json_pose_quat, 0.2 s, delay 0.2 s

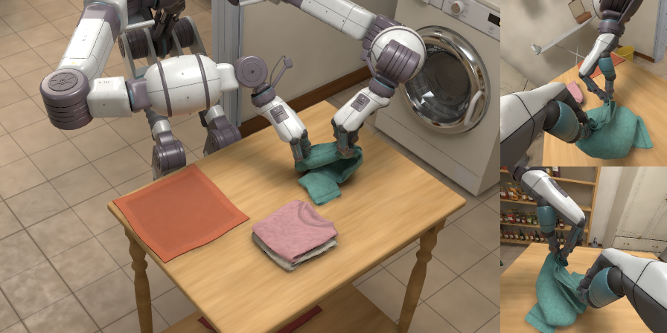R 741 43 893, 1 40 -91, 100 -8 -2, 0, tips 20 52 153, 30 63 155, 4 59 153. L 814 127 934, -6 7 -100, -21 97 8, 0, tips 22 -47 154, 30 -65 156, 4 -60 153. Base. Camera 1913 -742 2073, -66 36 -66, 45 89 3
{"right": {"position": [0.741, 0.043, 0.893], "rotation": [0.147, -0.719, -0.664, -0.146], "gripper": 0.000, "thumb": [0.020, 0.052, 0.153], "index": [0.030, 0.063, 0.155], "middle": [0.004, 0.059, 0.153]}, "left": {"position": [0.814, 0.127, 0.934], "rotation": [0.026, 0.109, -0.993, -0.036], "gripper": 0.000, "thumb": [0.022, -0.047, 0.154], "index": [0.030, -0.065, 0.156], "middle": [0.004, -0.060, 0.153]}, "base": [0.000, 0.000, 0.000]}

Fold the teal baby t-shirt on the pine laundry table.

{"right": {"position": [0.736, 0.058, 0.945], "rotation": [0.131, -0.741, -0.643, -0.146], "thumb": [0.026, 0.090, 0.134], "index": [0.028, 0.036, 0.141], "middle": [0.007, 0.049, 0.148]}, "left": {"position": [0.820, 0.138, 0.972], "rotation": [0.036, 0.072, -0.997, -0.012], "thumb": [0.027, -0.089, 0.135], "index": [0.028, -0.035, 0.142], "middle": [0.007, -0.049, 0.147]}}
